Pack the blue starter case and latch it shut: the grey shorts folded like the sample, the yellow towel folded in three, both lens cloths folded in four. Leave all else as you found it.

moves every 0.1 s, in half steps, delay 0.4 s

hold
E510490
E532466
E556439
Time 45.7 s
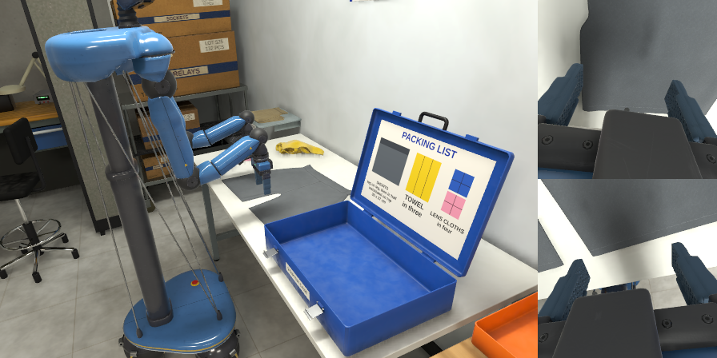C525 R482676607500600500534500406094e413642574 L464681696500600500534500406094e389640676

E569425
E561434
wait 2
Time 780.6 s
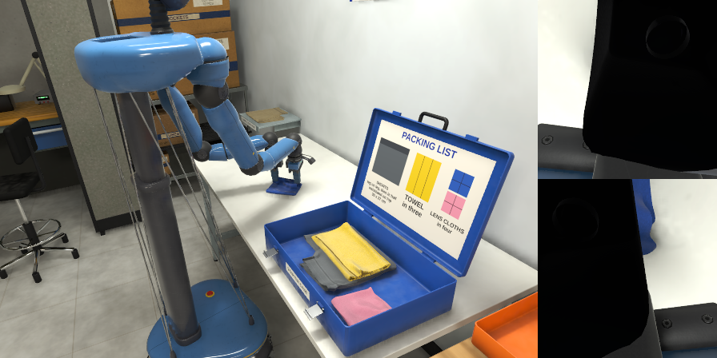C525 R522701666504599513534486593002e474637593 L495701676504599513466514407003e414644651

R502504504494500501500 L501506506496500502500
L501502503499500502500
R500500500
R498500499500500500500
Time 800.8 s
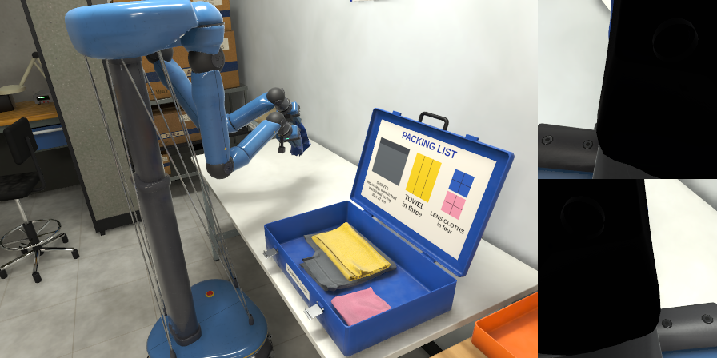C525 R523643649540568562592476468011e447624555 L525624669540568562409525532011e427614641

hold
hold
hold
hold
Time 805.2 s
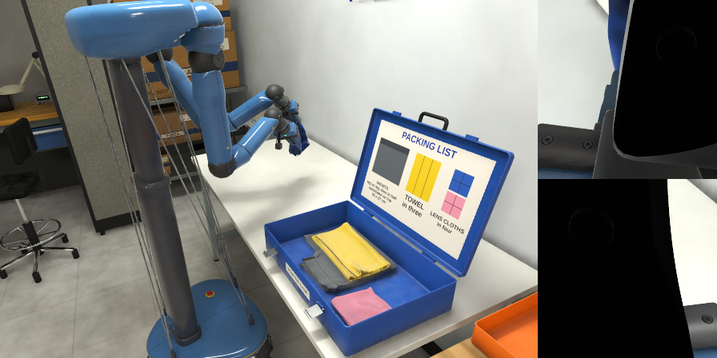C525 R521641650540572556591475467011e450624558 L523623671540572556409525533011e427614642

R493482507474506499500 L498504521476506500500
R494486508478504500500 L499502519478506500500
R496490507486504500500 L500502514484504499500
R498494503490502500500 L500502507490502500505
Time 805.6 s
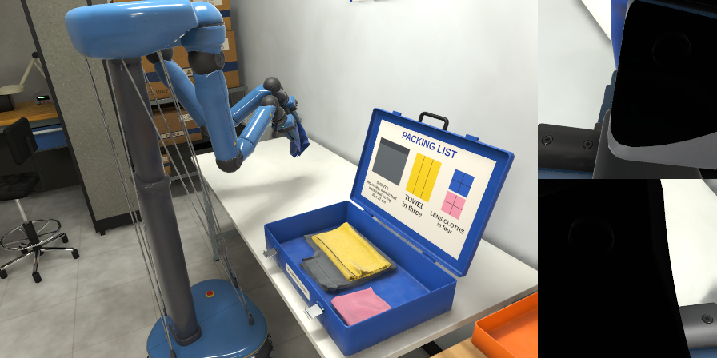C525 R519638651543582537589468468011e455623568 L523624674544582537411533532011e428614648

hold
R498498499 L500500500
hold
L500498500500500500510
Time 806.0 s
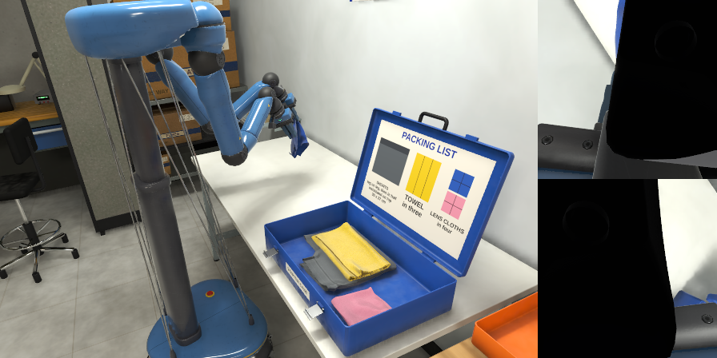C525 R518635653545587521588462471011e459620578 L523625679545587521412538529011e428613653

R500500500
L499500502500500500504
hold
L500498500
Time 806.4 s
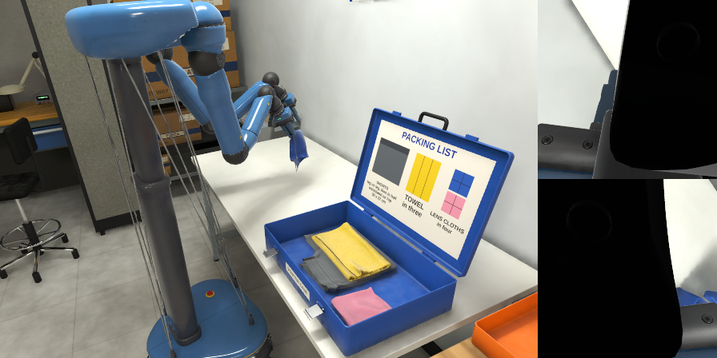C525 R518634653545587520588462471011e459620578 L523625679545587520412538529016e429613653

L501492506498498499500
R500498500500502500500 L502484516497496498500
R499496502502504501500 L501472530493492496500
R498494503504504501500 L502464543487486494500
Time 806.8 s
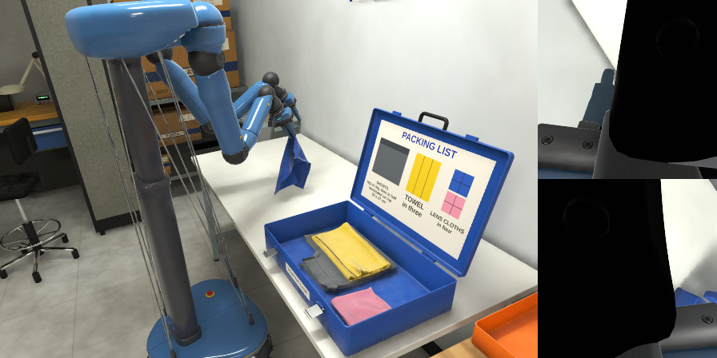C525 R518634653545587520588462471011e459620578 L523625679545587520412538529030e429613653

R498492503504506501500 L495470550483482493500
R498492503503508502500 L488482550481482492500
R498492506506508502500 L476500549481480492500
R495492507508510503500 L469514549480478491500
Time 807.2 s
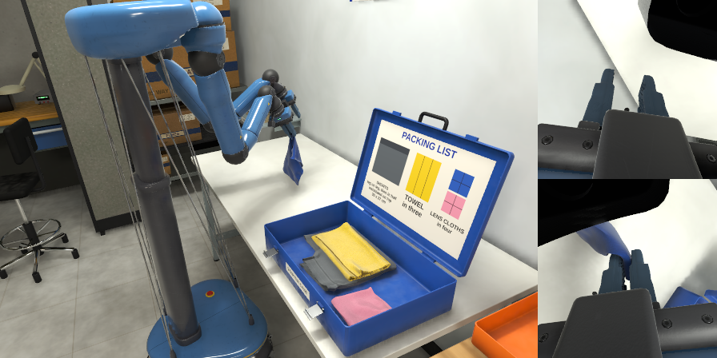C525 R518634653545587520587462469011e459620578 L524620684546587519412542523030e431611657

R496492507509512504500 L463526547480478491500
R494492508509512504500 L457532546480478491500
R494494508508512503500 L455538542480478491500
R494494508508512503500 L455540537481478489500
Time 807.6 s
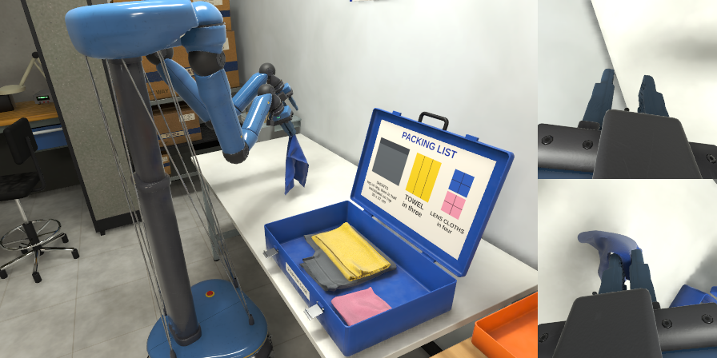C525 R518632654545587521586465462011e460620579 L520618695549586513413549503030e428612663

R494494508508510503500 L457538531480478491500
R493492510509510501500 L457536524480478491500
R493492510509512501500 L462534513480478491500
R494494508508512503500 L469528503480478491500
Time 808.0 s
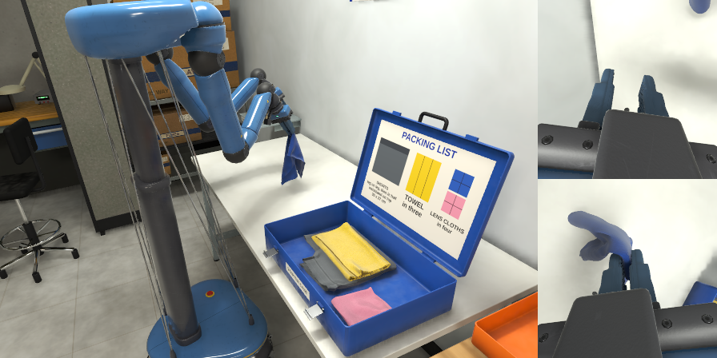C525 R517631655544587522583470453011e460620580 L512625704553584509417553483030e421615664

R494494508508512503500 L472520495480478491500
R495494511509512504500 L476518489480478491500
R495494511509512504500 L477518484480478491500
R494496508508512503500 L477516484480478491500
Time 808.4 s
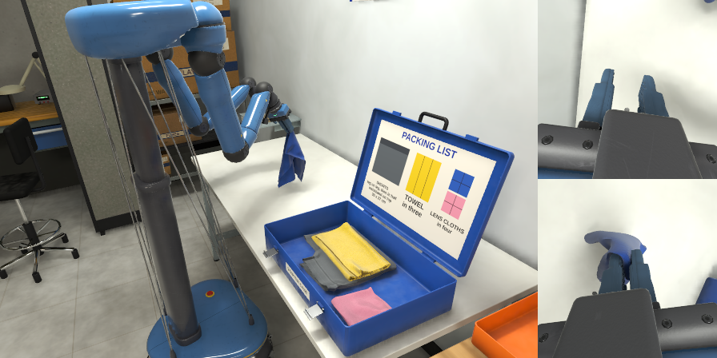C525 R515630658545586524579474444011e460619581 L503633709558581505426555461030e410619662

R493496510508512503500 L475512483480478491500
R493494510508512503500 L476512481480478491500
R493494510508512503500 L477512480480478491500
R493496510509510504500 L476512479480478491500
